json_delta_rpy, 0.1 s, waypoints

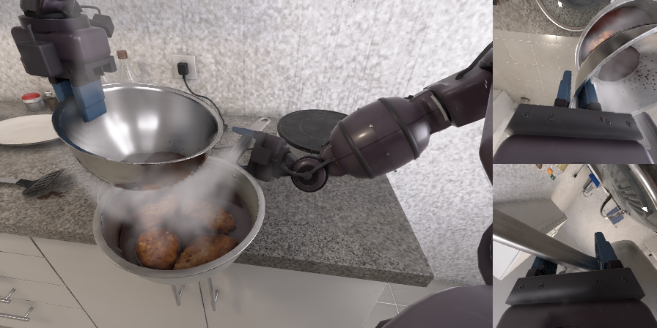R 599 -326 1040, 89 45 7, -21 55 -81, 62. L 612 -78 1191, 1 3 -100, -78 -63 -3, 15. Camera 192 -53 1341, 65 -49 -58, -60 -80 0

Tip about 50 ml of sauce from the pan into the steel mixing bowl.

{"right": {"position": {"x": -1.0, "y": 0.9, "z": 3.4}, "rotation": {"roll": 3.6, "pitch": 1.5, "yaw": -0.7}, "grip": 0.56}, "left": {"position": {"x": -3.3, "y": -1.0, "z": -4.6}, "rotation": {"roll": -3.7, "pitch": 4.4, "yaw": -0.1}, "grip": 0.00}}
